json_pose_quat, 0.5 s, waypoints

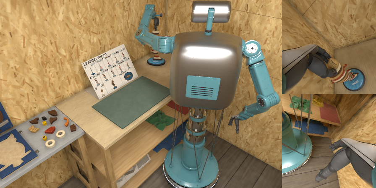R 100 -281 638, -28 3 -96, 91 34 -25, 96, tips 15 -12 123, 21 106 124, 4 106 125. L 623 403 1185, -1 -7 -100, -100 2 0, 34, tips 15 -22 124, 21 -71 125, 4 -70 125. Base. Camera -1265 53 1950, 77 21 -61, 23 -97 -5
{"right": {"position": [0.100, -0.281, 0.638], "rotation": [0.125, -0.569, -0.810, 0.066], "gripper": 0.096, "thumb": [0.015, -0.012, 0.123], "index": [0.021, 0.106, 0.124], "middle": [0.004, 0.106, 0.125]}, "left": {"position": [0.623, 0.403, 1.185], "rotation": [0.025, 0.698, -0.715, 0.022], "gripper": 0.034, "thumb": [0.015, -0.022, 0.124], "index": [0.021, -0.071, 0.125], "middle": [0.004, -0.070, 0.125]}, "base": [0.000, 0.000, 0.000]}

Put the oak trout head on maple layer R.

{"right": {"position": [0.099, -0.281, 0.638], "rotation": [0.126, -0.569, -0.811, 0.061]}, "left": {"position": [0.625, 0.435, 1.225], "gripper": 0.070, "thumb": [0.015, -0.004, 0.125], "index": [0.021, -0.090, 0.126], "middle": [0.004, -0.089, 0.125]}, "base": [-0.001, 0.000, 0.000]}
